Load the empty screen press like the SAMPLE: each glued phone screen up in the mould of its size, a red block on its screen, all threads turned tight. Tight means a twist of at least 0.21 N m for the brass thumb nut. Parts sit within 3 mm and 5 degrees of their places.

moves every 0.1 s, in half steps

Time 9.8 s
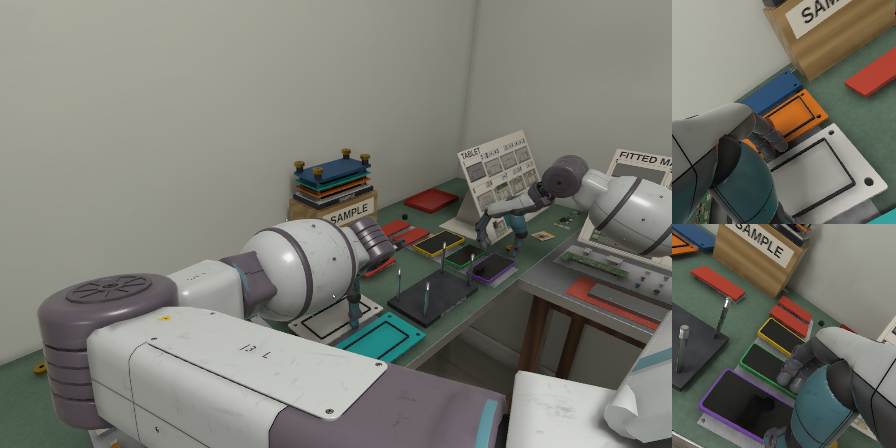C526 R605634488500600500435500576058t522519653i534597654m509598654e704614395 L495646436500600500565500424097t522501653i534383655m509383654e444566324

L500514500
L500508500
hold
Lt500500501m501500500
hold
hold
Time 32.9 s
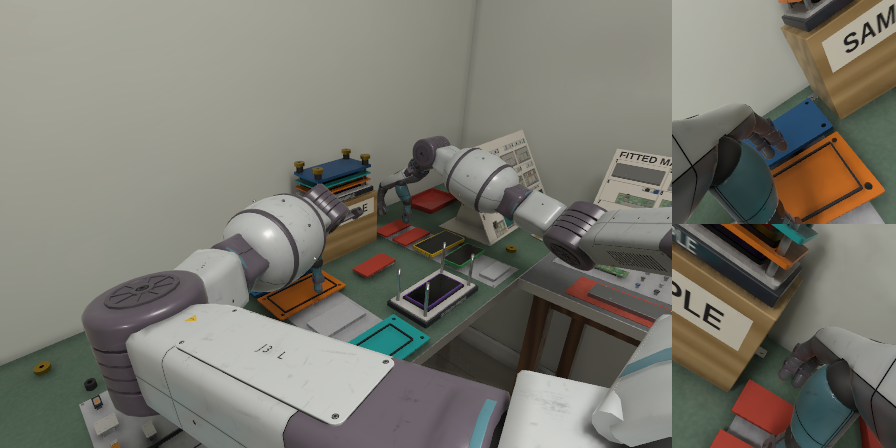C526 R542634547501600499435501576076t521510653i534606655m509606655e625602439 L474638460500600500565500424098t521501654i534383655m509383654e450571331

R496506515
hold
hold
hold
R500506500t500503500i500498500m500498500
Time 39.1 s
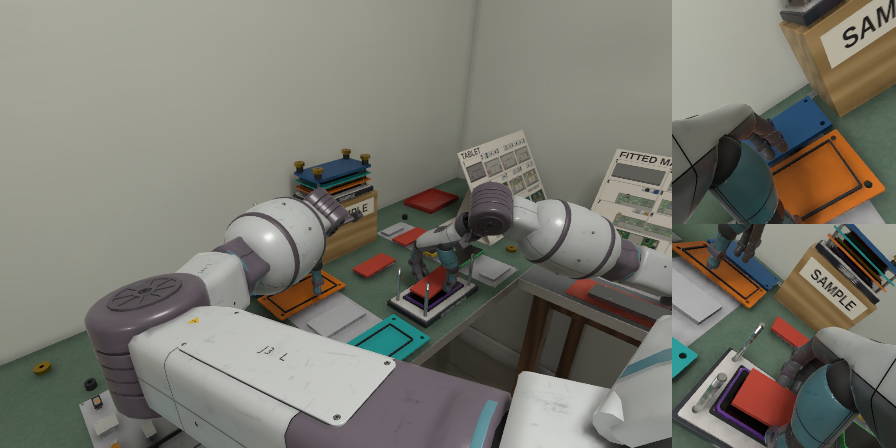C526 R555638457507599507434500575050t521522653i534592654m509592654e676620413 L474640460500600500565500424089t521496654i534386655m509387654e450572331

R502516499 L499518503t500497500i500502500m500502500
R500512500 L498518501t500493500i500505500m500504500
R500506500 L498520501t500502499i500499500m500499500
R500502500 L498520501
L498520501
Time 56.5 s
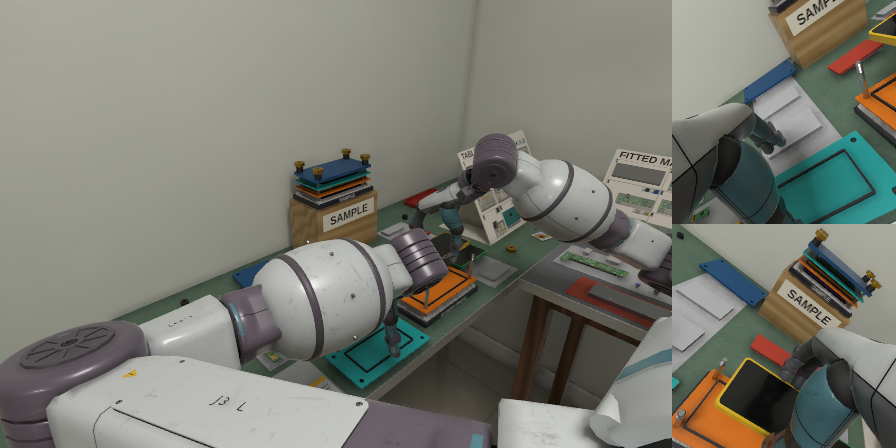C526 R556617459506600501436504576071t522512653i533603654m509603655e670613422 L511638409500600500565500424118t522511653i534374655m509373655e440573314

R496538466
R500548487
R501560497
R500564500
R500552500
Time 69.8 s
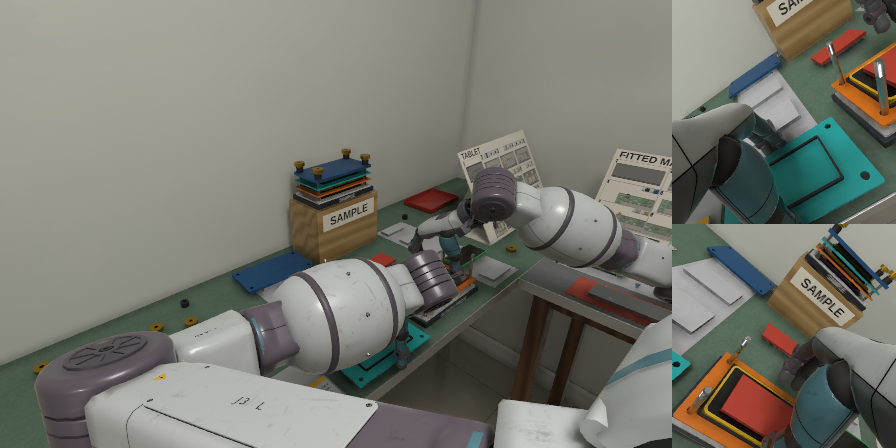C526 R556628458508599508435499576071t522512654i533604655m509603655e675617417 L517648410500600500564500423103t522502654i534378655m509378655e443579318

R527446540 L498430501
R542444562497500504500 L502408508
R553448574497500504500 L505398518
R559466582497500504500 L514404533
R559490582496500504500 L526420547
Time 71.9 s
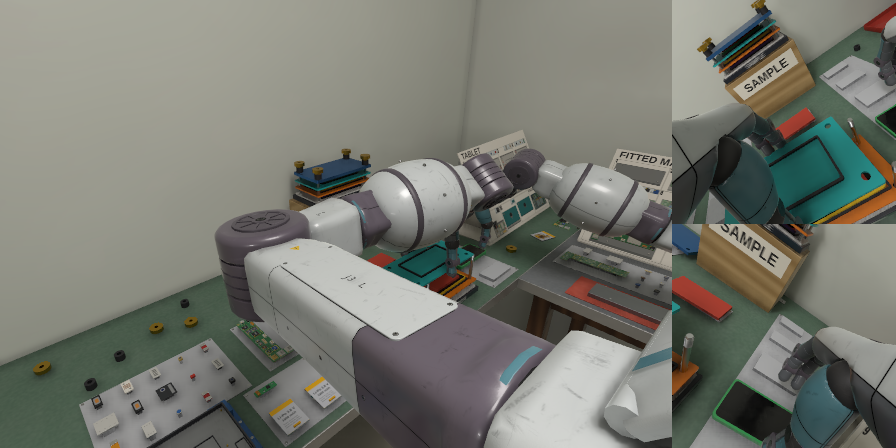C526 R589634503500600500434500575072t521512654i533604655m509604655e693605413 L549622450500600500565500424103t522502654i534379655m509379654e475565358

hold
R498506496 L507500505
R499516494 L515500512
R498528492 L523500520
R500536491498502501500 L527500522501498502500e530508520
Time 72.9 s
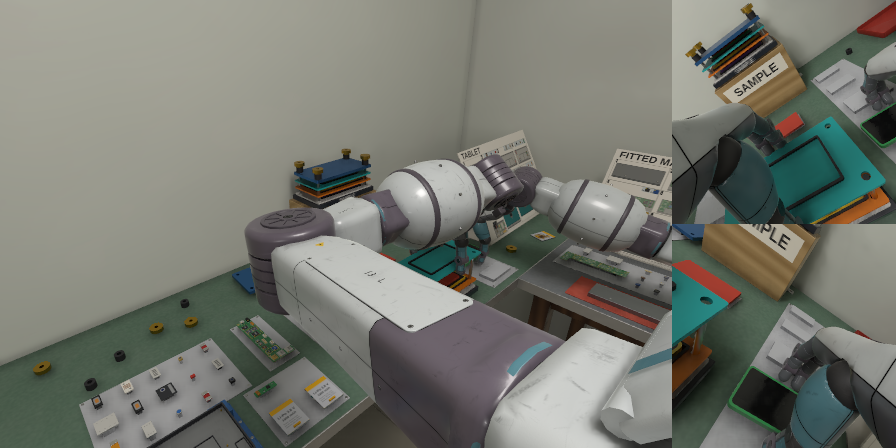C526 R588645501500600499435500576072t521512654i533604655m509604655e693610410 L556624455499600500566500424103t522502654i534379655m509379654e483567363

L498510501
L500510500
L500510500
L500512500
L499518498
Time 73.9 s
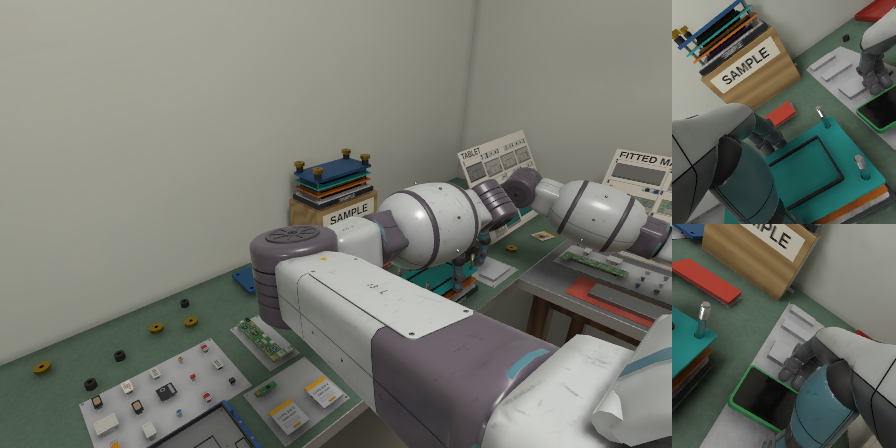C526 R588645501500600500435500576072t521512654i533604655m509604655e693610410 L556637456499600500566501424103t522502654i534379655m509379654e483572362

L502516499
hold
L500502500
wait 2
Rt500501500i500498500m500498500 L500500500500498500500t501487501i500507501m500505500
Rt500505500i500495500m500495500 Lt500496500i500502500m500502500
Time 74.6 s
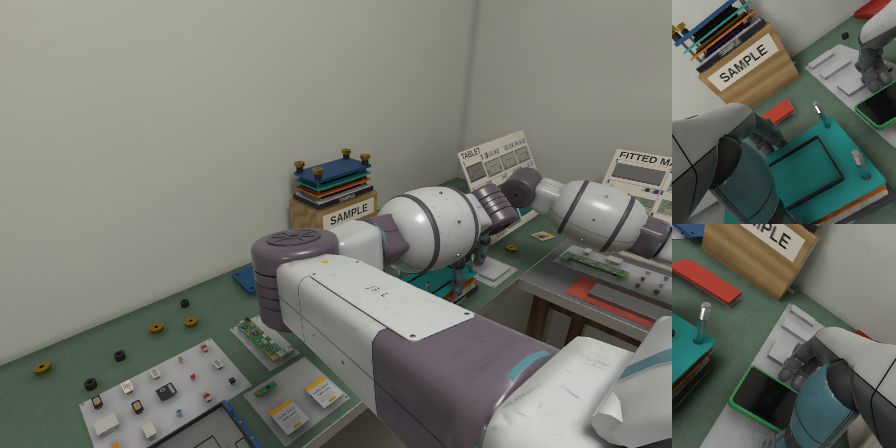C526 R588645501500600500435500576072t521512654i533604655m509604655e693610410 L556638455499600500566501425103t522503654i534380655m509379654e484574362

Rt500508500i500491500m500491500 Lt500501500i500499500m500499500
Rt500510500i500490500m500490500 L500498500
Rt500510500i500495500m500500499 L500490500i500499500m500499500
Rt500502499i500499500m500499499 L500478500t500500501i500499500m500499500
Rt501508499i500497500m500495499 L498466501t500502500i500497500m500497500
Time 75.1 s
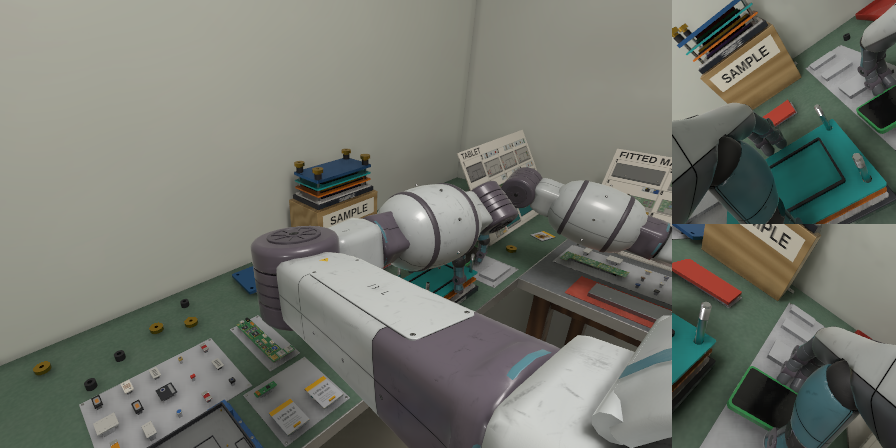C526 R588645501500600500435500576059t521518654i534597655m509598655e693610410 L556637456499600500566501425107t522505654i534378655m509377654e484572363

Rt501514498i499492499m500490498 L495462503t500505499m500495500
Rt501516498i499492499 L479466515t500505499i500497500e491488496
Rt501519497i499490498m500490498 L460474527
Ri500490499 L438484541t500502500
R500496500 L420490550
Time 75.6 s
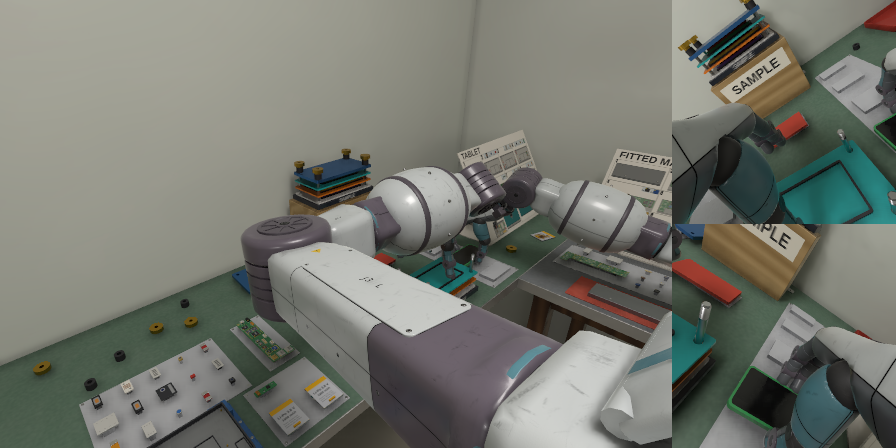C526 R588645501500600500435500576057t521519653i534596654m509596654e693610410 L548628461499600500566501425118t521511653i534373655m509373654e481568362

R500486500m499490498 L408496549
R500474500 L401500543
R496454497 L397502536502502499500
R495434494 L396504530e463504472
R491414482 L395508522
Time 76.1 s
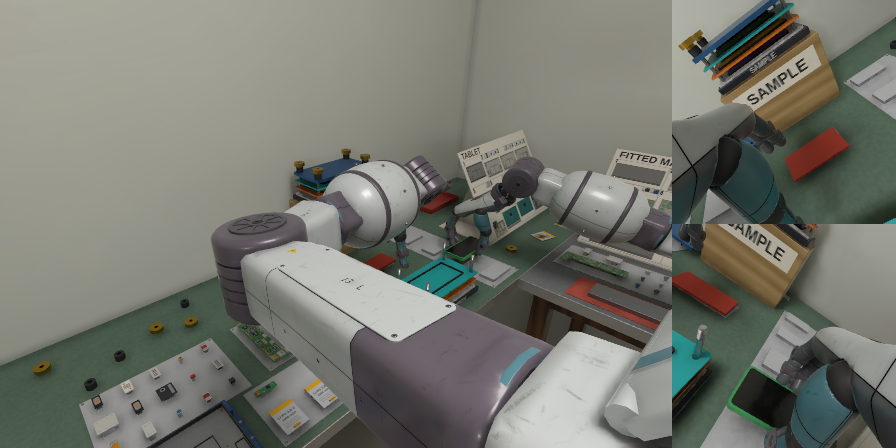C526 R588638501500600500435500576057t521518653i534596655m509595654e693606412 L525628471499600499566500424118t521511653i534373655m509373654e473566356

R486406471501498497500 L394512516
R477406460 L392510512
R467418447498500496500 L393512509502500499500
R455438438498500496500 L393512509
R444460430498500496500 L393512509
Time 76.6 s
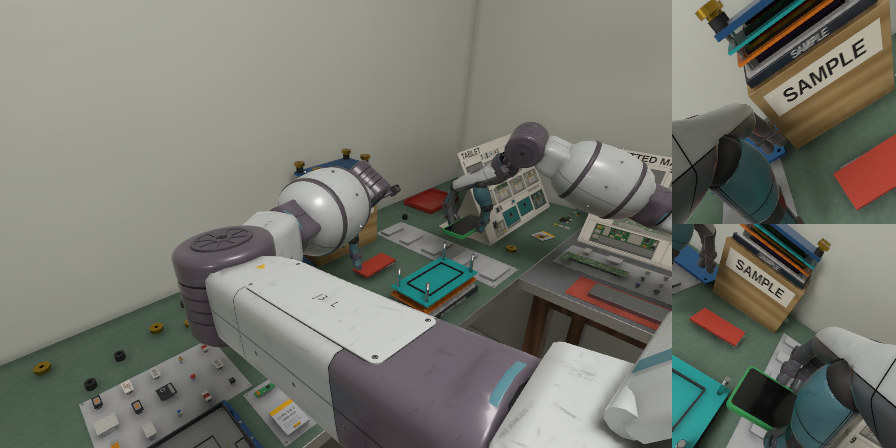C526 R582616491502600500434501575057t521518653i534595655m509595654e692599417 L497632475500600500565500424118t521511653i534373655m509373654e464566349

R438486422498500496500 L392512512
R434498419498500496500 L394512516
R433504415 L396510521
R435506416499498498500 L400510524
R441512422498498496500 L412510525502502499500
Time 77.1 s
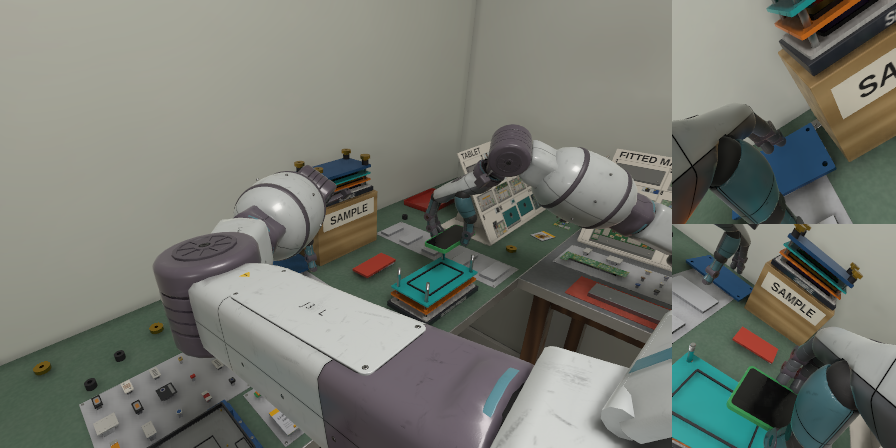C526 R566613469505600500435503576057t521518653i534595655m509595654e681606421 L469635479500600499565499424118t521511653i534373655m509373654e462567346

R450516431 L428512521
R465524453499500498500 L450512516
R482536473 L471510510
R494548488 L489506505
R498554496
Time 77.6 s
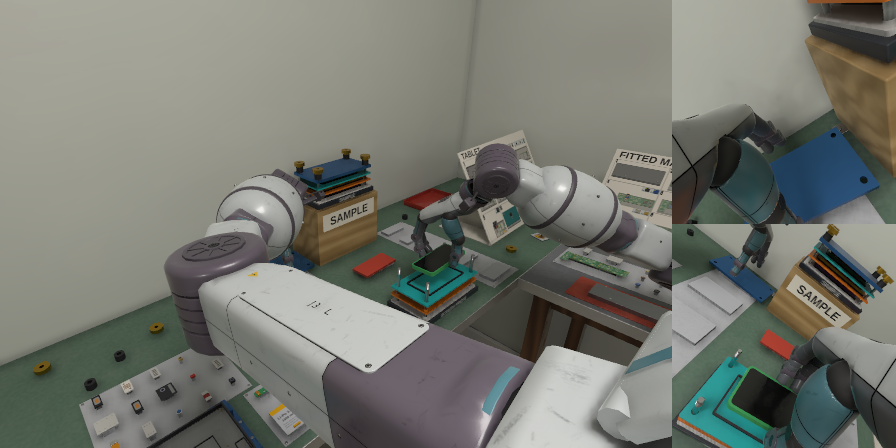C526 R556620456507600500434505575057t521518653i534595655m509595654e675612420 L454637483501600500565499424118t521511653i534373655m509372654e464568348

R500546500 L503500501501500502500
R500532500
hold
R502504499
hold
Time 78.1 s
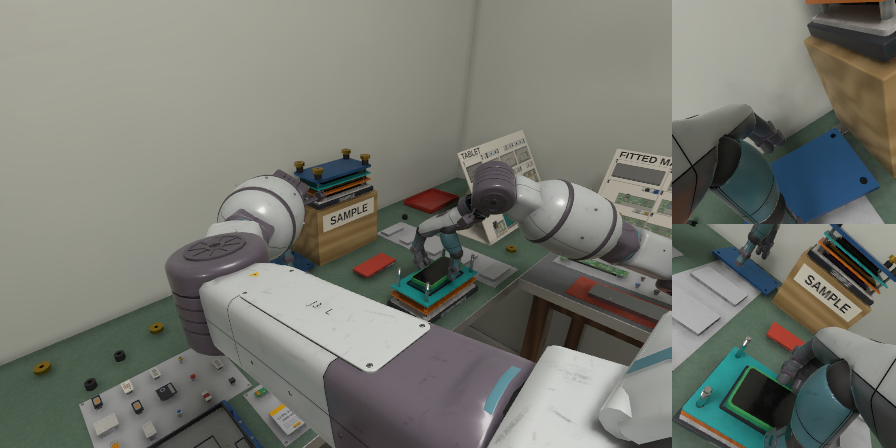C526 R556629456507600499434505575057t521518653i534595655m509595654e676614418 L454637484500600500565500424118t521511653i534373655m509372654e464568348

hold
hold
hold
R498502501502500499500
R496506502504502498500
R496510502504502498500t502518497i498490498
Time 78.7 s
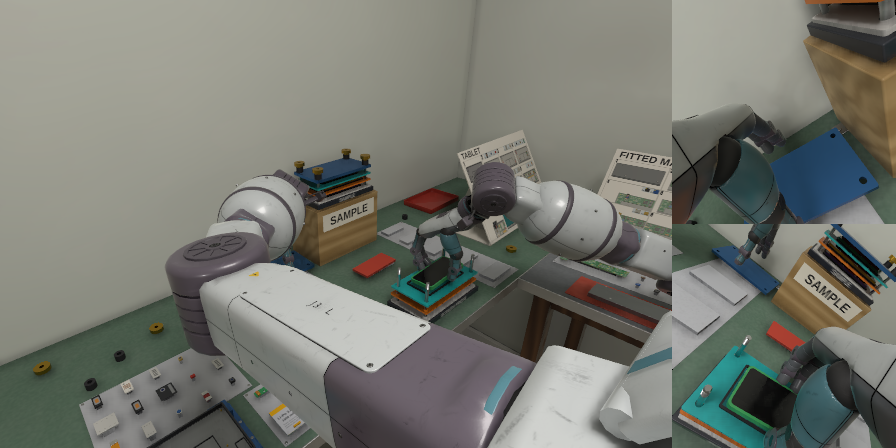C526 R556630456507600500434504575057t521518653i534595655m509595654e676615418 L454638484500600500565500424118t521511653i534373655m509372654e464568348

R496510502504502498500
R496506502
R496500500
R496498500
R496500500
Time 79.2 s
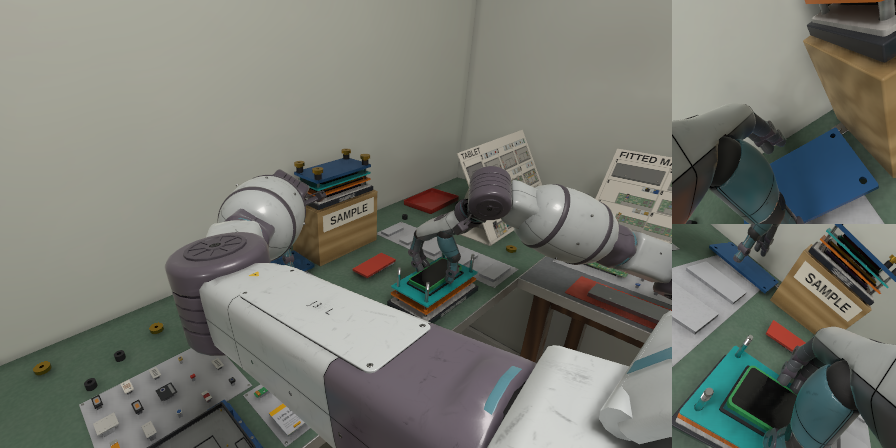C526 R555631457508600502435504576057t522518653i533595654m509595654e675616418 L454638484500600500565500424118t521511653i534373655m509372654e464568348

R499502498504498503500
R502502495507498505500
hold
hold
R500500500
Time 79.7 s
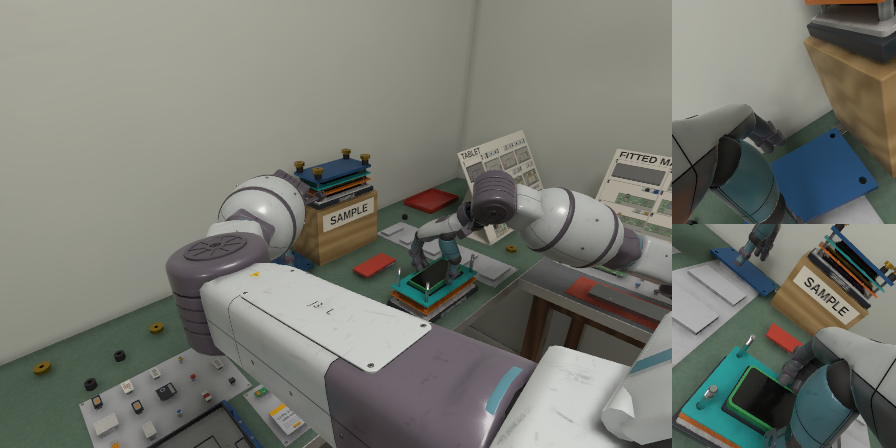C526 R555632456506600505435500576057t522518653i533595654m509595654e677616416 L454637484500600500565500424118t521511653i534373655m509372654e464568348

hold
Rt500514499i500493500m500494499
Rt500505500i500498500m500498500
Rt500499500i499500500m500500499
Ri500501500m500501500
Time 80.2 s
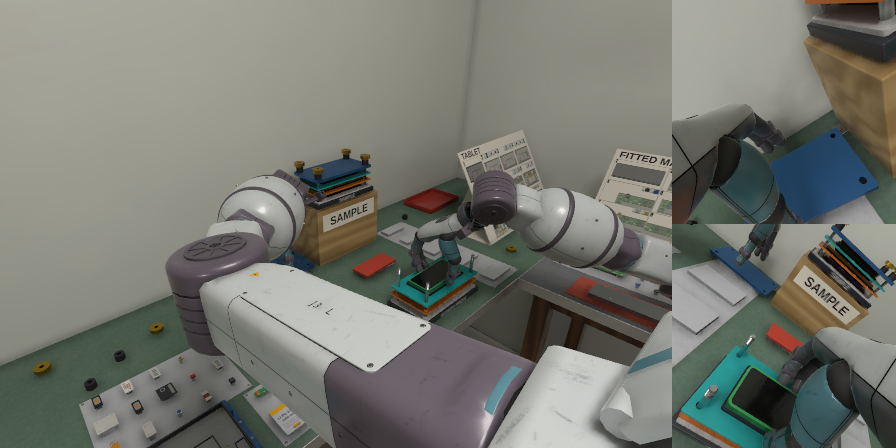C526 R555632456506600505435500576060t522516653i533596655m509596654e677616416 L454637484500600500565500424118t521511653i534373655m509372654e464568348

hold
Rt500499500i500501500m500501500
R500498500t500497500i500504500m500505500
R500490500t500496500i500506500m500506500
R500478500t500498500i501505500m500505500
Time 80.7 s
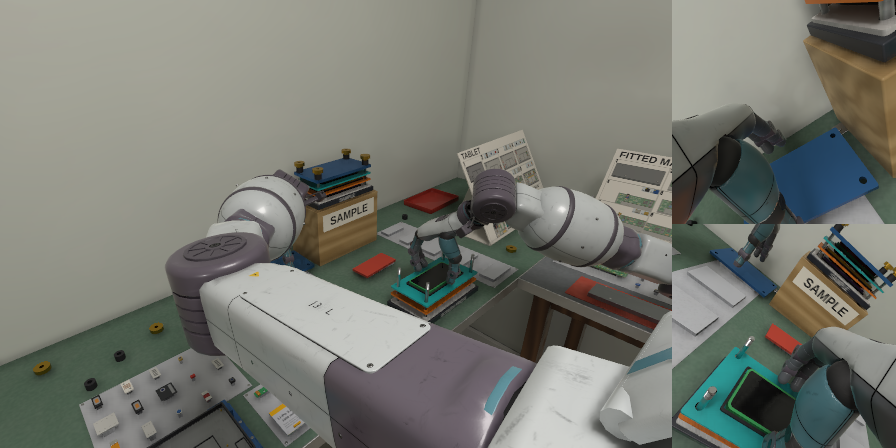C526 R555630456506600505435500576068t522513653i533601655m509601655e677616417 L454638484500600500565500424118t521511653i534373655m509372654e464568348

R499466503
R495458507500498500500
R481466521
R466480535498498501500
R449496555496498502500
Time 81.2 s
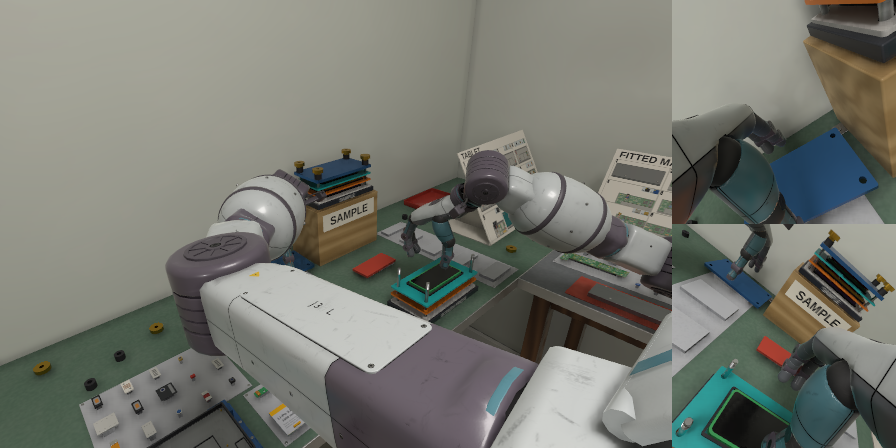C526 R550622462505600505434500575069t522513653i534603655m509603655e670614421 L454637483500600500565500424118t521511653i534373655m509372654e464568348

R435506571497498504500
R427514577497498504500
R426516580497498504500
R428522579498498505500
R431530575498498505500
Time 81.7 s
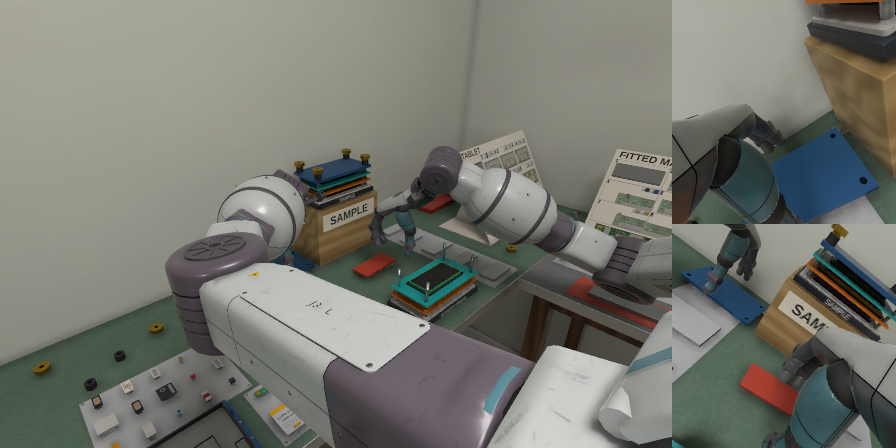C526 R531627482502600500432501573069t522513653i534603655m509603655e650617427 L454638484500600500565500424118t521511653i534373655m509372654e464568348

R440536564500498504500
R452538551502498504500
R468534534502498504500
R483522520
R493512508
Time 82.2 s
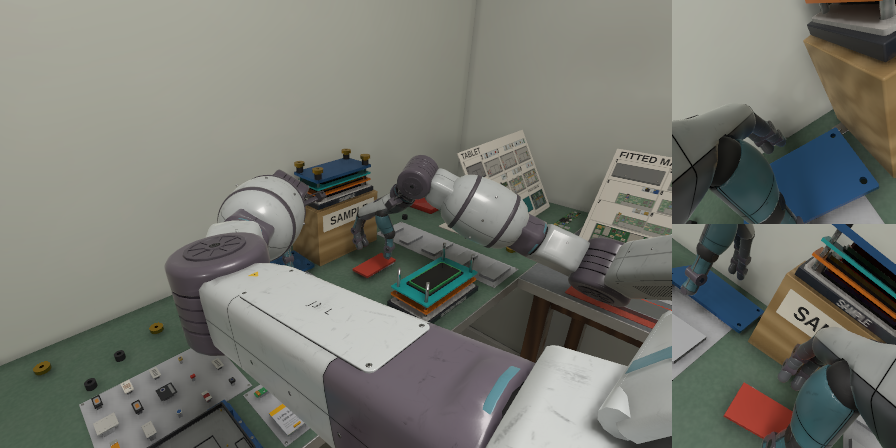C526 R522634492501600499431501572069t522513653i534603655m509603655e638618428 L454638484500600500565500424118t521511653i534373655m509372654e464568348

hold
hold
hold
R502506499
R503516501
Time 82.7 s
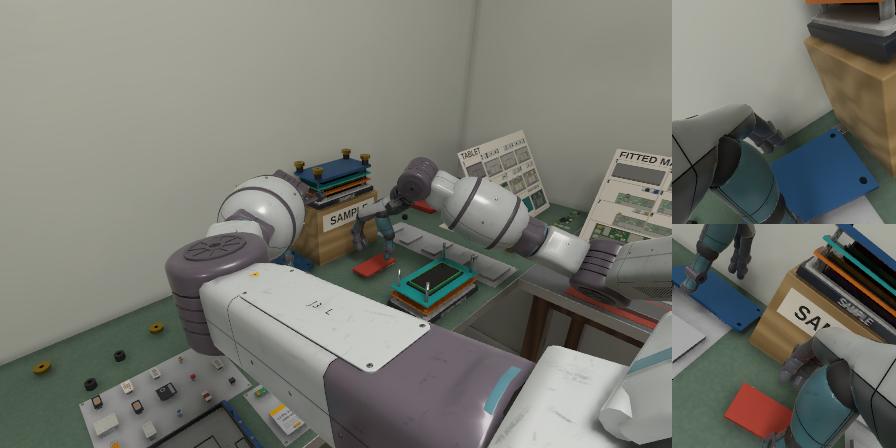C526 R522635492500600500431500572069t522513653i534603655m509603655e638619427 L454638484500600500565500424118t521511653i534373655m509372654e464568348

R503528501
R503536501500502500500
R503536501
R503532501
R502524499
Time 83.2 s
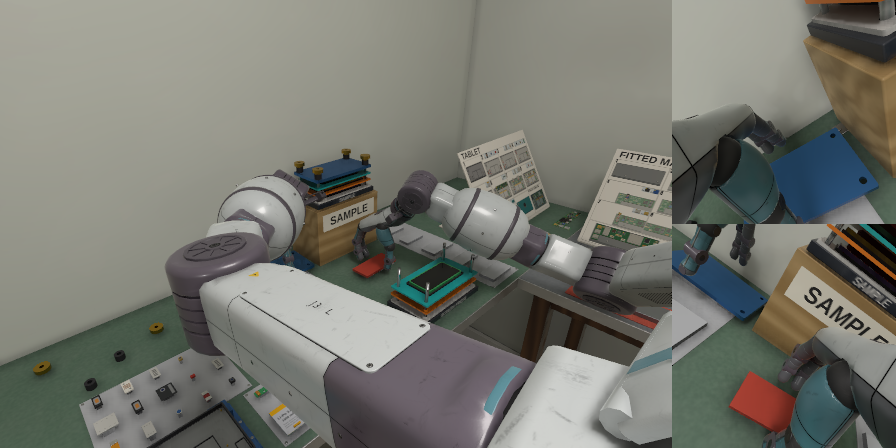C526 R522643493500600500432500573069t522513653i534603655m509603655e639622425 L454638484500600500565500424118t521511653i534373655m509372654e464568348

R500518500
R500510500
hold
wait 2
Rt499505500i500497500m500496500
R500502500500498500500t499509500i500493500m500493500
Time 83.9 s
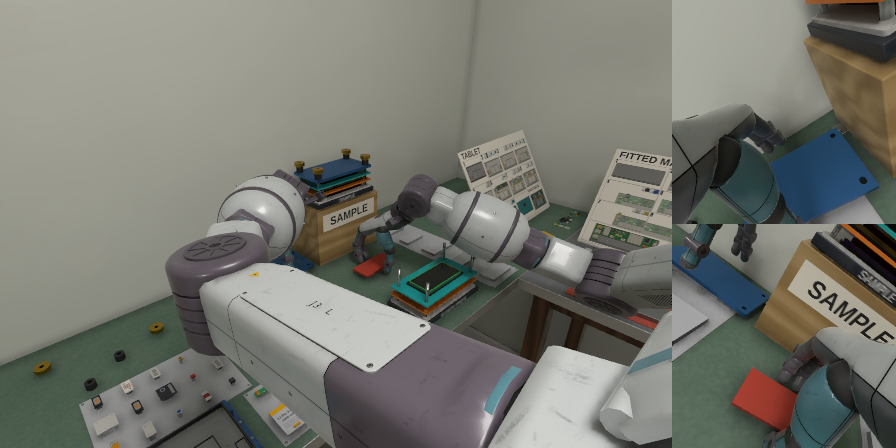C526 R522646493500600500432500573068t522514653i534602655m509602655e639623424 L454637484500600500565500424118t521511653i534373655m509372654e464568348

Rt500511500i500490500m500490500
Rt500511500i500489500m500490500
Rt500499500i500499500m500499500
Rt500505499i500499499m500499499
Rt501513498i499496499m500496498
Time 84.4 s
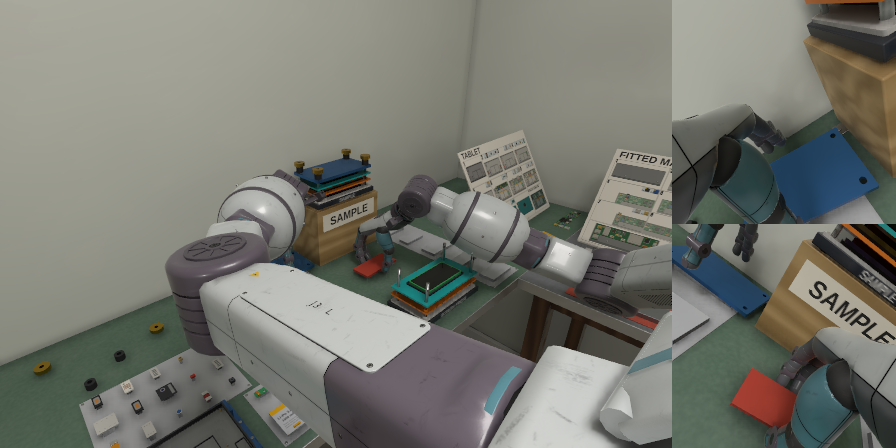C526 R522646493500600500431500572053t521521653i534594655m509594655e640623424 L454638484500600500565500424118t521511653i534373655m509372654e464568348

Rt501517497i499493499m500493498
hold
Rt501517497i499490499m500490498
hold
R500496500
R500486500
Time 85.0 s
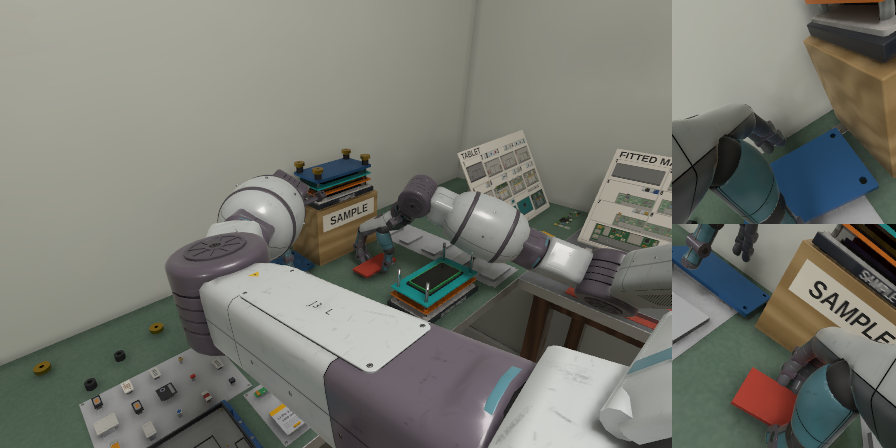C526 R522646493500600500431500572050t521523653i533594655m509593654e640623424 L454638484500600500565500424118t521511653i534373655m509372654e464568348

R500476500
R504464494e506484512
R511454486502500499500
R529448469503502496500
R545446451503502496500
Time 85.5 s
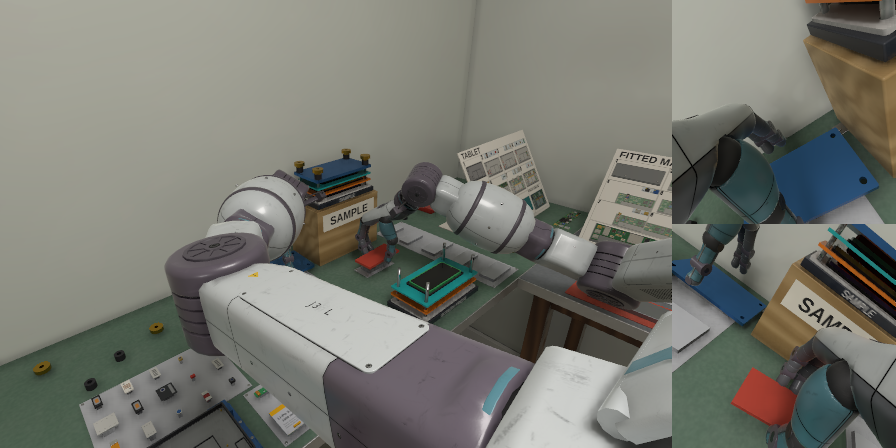C526 R525636489501600501431500573050t521523653i533593655m509593654e643619427 L454638484500600500565500424118t521511653i534373655m509372654e464568348

R559444439503504496500
R566442435504504494500
R570448431504504494500
R571452428502504495500
R569462425502502495500
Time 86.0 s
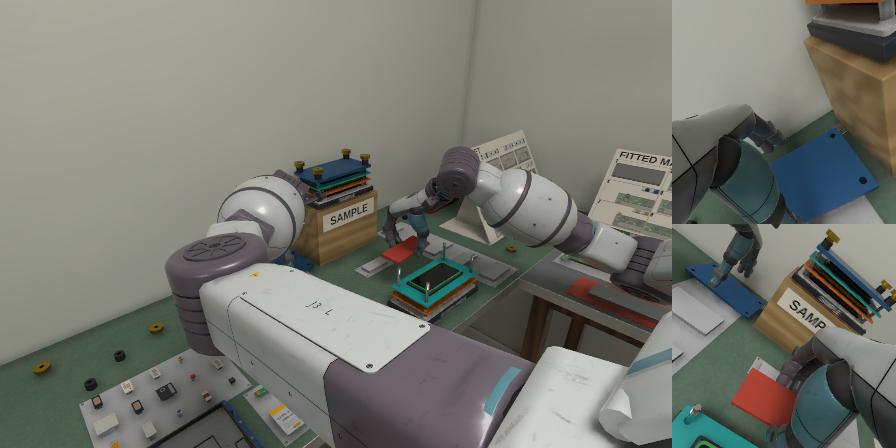C526 R540623474504600506434498575050t521523653i533593655m509593654e660616425 L454637484500600500565500424118t521511653i534373655m509372654e464568348

R565470425500502496500
R555484432500502496500
R543496447
R525518469
R512534487
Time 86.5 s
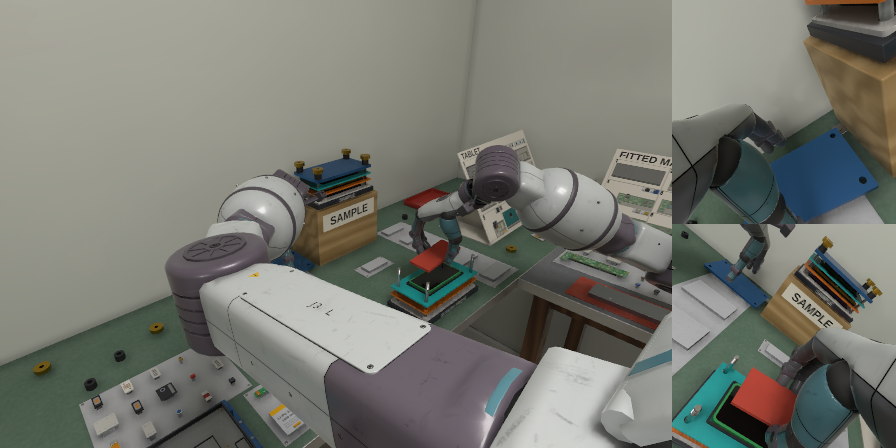C526 R555619457506600508435498576050t521523653i533593655m509593654e673613421 L454637483500600500565500424118t521511653i534373655m509372654e464568348

R503538496
R502530499499500498500
R500516500e505498497
R500504500
hold
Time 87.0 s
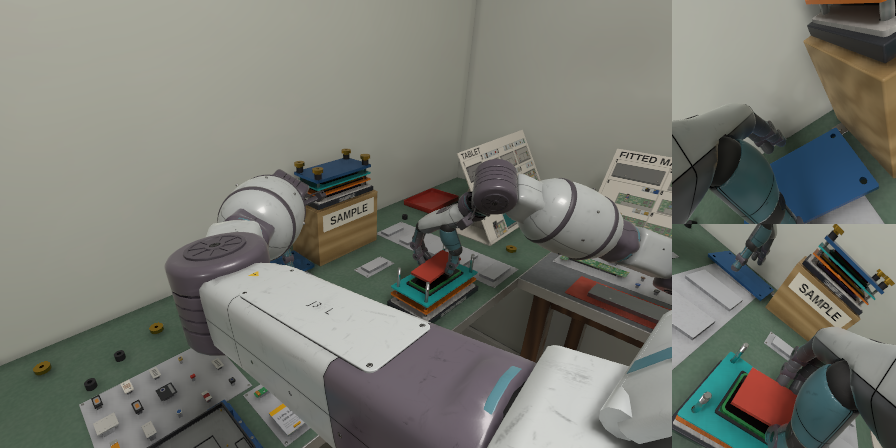C526 R555626456507599507435500576050t521523653i533593655m509593654e675614419 L454637484500600500565500424118t521511653i534373655m509372654e464568348

hold
R500506500 L497508504
R501510502 L495516507500502500500
R501516502 L491530513500506500500
R501516502 L486538516500508500500
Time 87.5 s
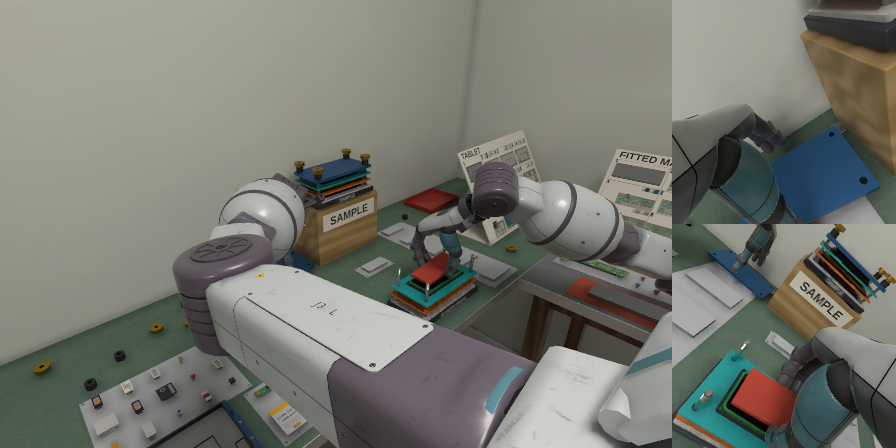C526 R555628456507599507435500576050t521523653i533593655m509593654e676614418 L453641485501600500563500423118t521511653i534373655m509372654e466570350

R500518500 L488538513
R500514500 L495534507501502502500
R500508500 L499528503
L498520501
L497510499
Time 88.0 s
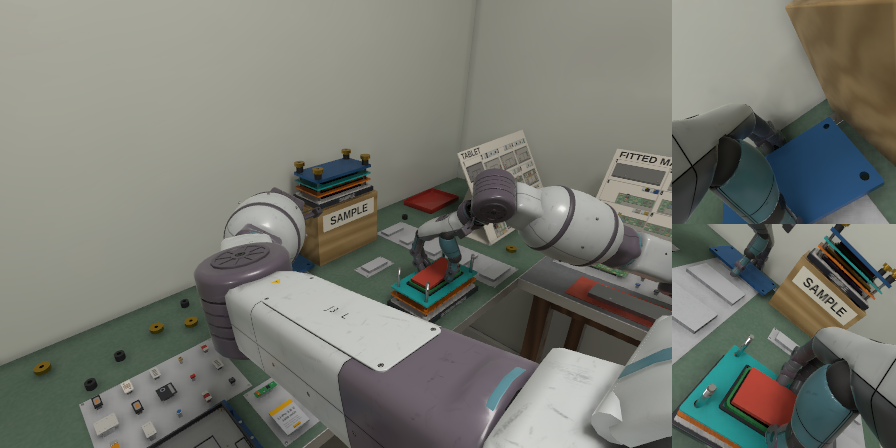C526 R555631457507600507435500576050t521523653i533593655m509593654e677615417 L451649487500600500561500421118t521511653i534373655m509372654e470574352

hold
hold
hold
Rt501513498i500493499m499493498 Lt500497501i499501500m500502500
Rt500504500i500498500m500498500 Lt500494501i499505500m500506500
Rt500499500i500501500m500501500 Lt500491500i500508500m500509500
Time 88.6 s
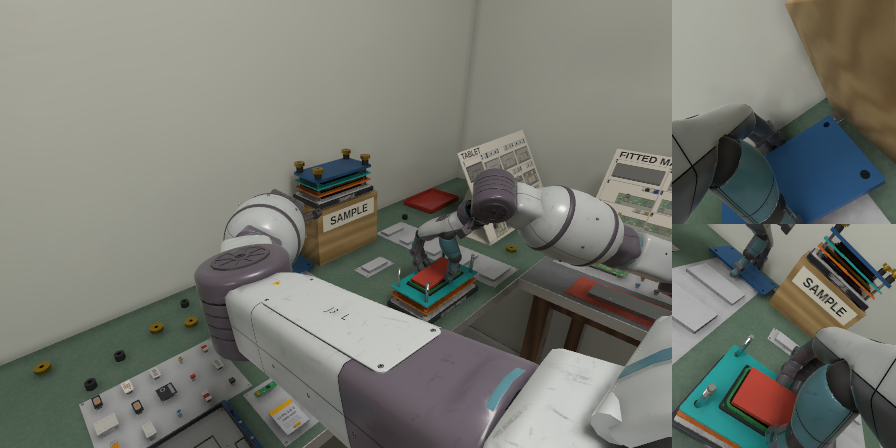C526 R555631457507600507435500576051t521523653i534594655m509594655e677615417 L451650487500600500561500421112t522508654i533376655m509375654e470574352

Lt500490499i500509499m500510500
R500498500i500501500m500501500 Lt500502500i500499500m500501500
R500496500t500499500i500501500m500501500 Lt500495502i500501501m500502501
R500488500t500498500i500503500m500503500 Lt500486503i500505502m500505501
R500478500t500495500i500505500m500504500 L500496500t500480502i500509501m500509500
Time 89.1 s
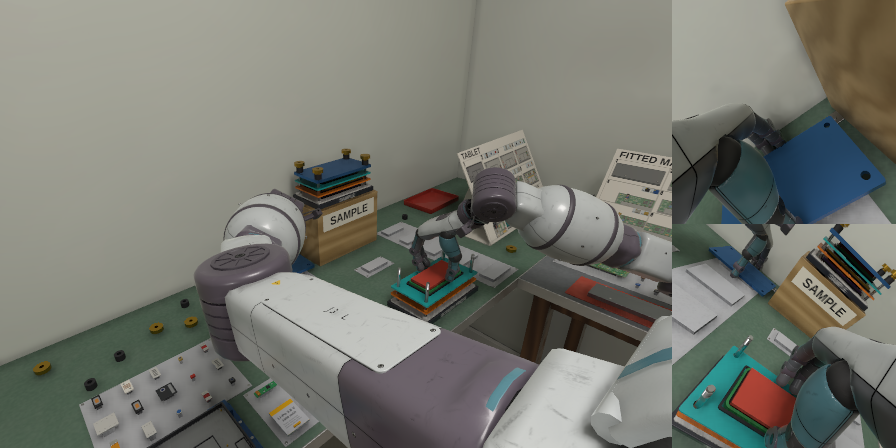C526 R555630457507599507435500576055t521520653i534596655m509596655e676615417 L451650487500600500561500421105t522504654i534379655m509379655e470574352

R501466502t500496500i500503500 L500488500t500483502
R504456507 L500478500i499508501
R516454523498502501500 L504464496
R530454541498504501500 L511458486500498500500e478488484
R547462562496506502500 L523458466
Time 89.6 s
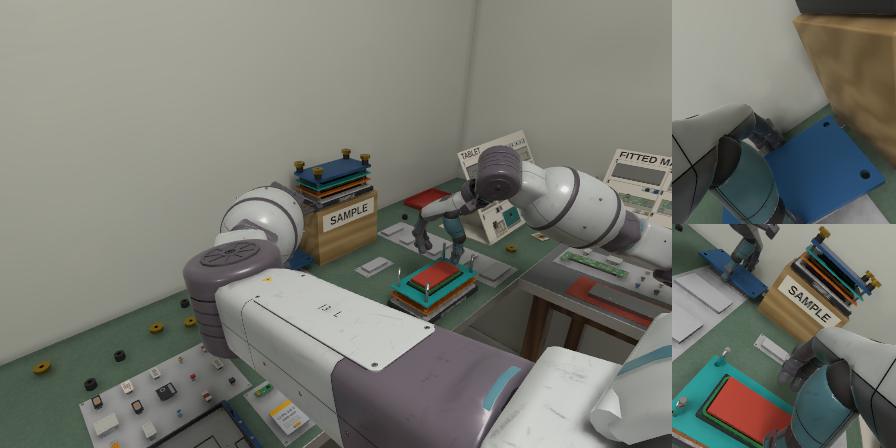C526 R559619461507600506436500577062t521517653i534599655m509599655e677610421 L452644486500600500562500421103t522503654i533380655m509380655e467572350

R559468578497508504500 L538464447
R567482585497508504500 L554464434
R571492583499508503500 L571464428
R575502581499510503500 L583462433
R576508580498510505500 L589462441497498499500
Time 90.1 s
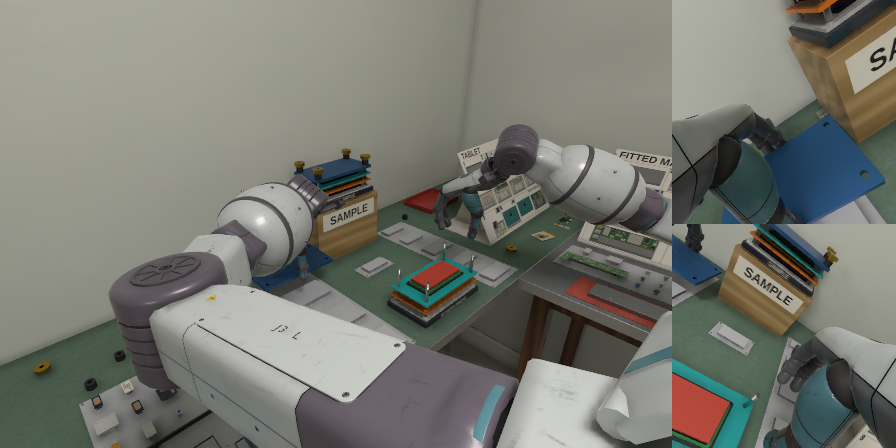C526 R576615482504600503442500581062t521517653i534599655m509599655e689601419 L467635470499600501562501422103t522503654i533380655m509380655e453568336

R577512582498510505500 L594460455
R575510581497510504500 L598460464
R565510570499508503500 L601458474
R554510558499506503500 L602458480
R538510539 L605460485497498499500
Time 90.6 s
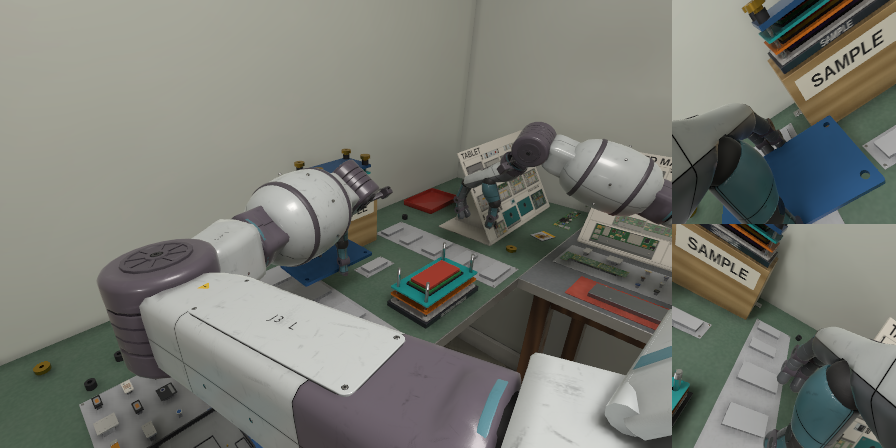C526 R593617502500600500448500585062t521517653i534599655m509599655e697596415 L492625461499600501563501422103t522503654i533380655m509380655e453564337

R523508524500504500500 L607462486
R510506511 L609466490
L607470491
L610478487497498499500e543500545
L609486485
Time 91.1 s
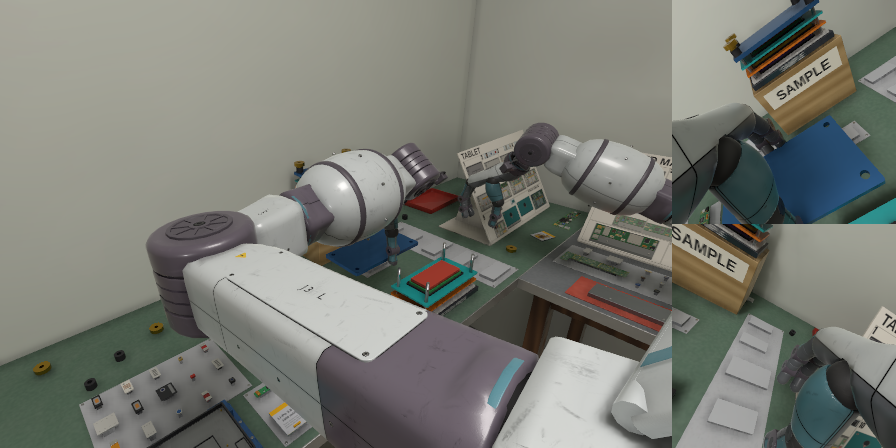C526 R596619505500600500449501586062t521517653i534599655m509599655e697596415 L517618458500600500564501423103t522503654i533380655m509380655e462561348

L609500481
L604506479500500500500
L594516477
L575520480500498500500
L550518484
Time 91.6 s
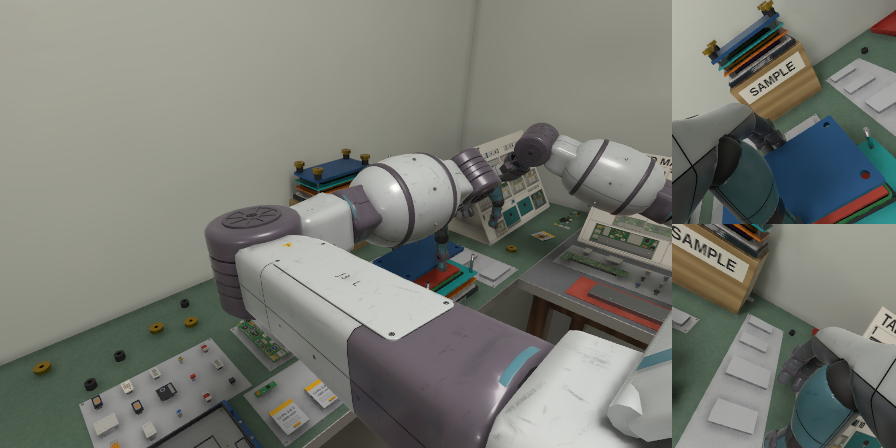C526 R596619505501600500449500586062t521517653i534599655m509599655e697596415 L546620452500600500565500424103t522503654i533380655m509380655e474563357

L529510490
L511502495
hold
hold
hold
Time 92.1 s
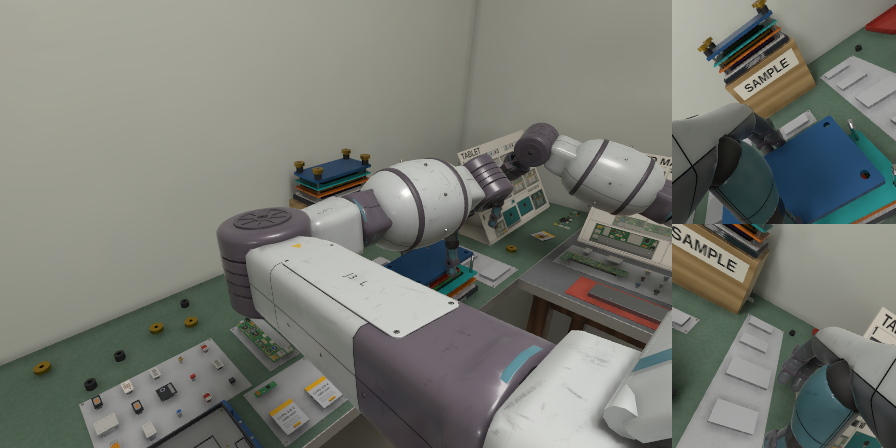C526 R596619505500600500449500586062t521517653i534599655m509599655e697596415 L549622451500600500566500424103t522503654i533380655m509380655e475564359

hold
L510498506
L518498513
L528498520e530506519
L529498521
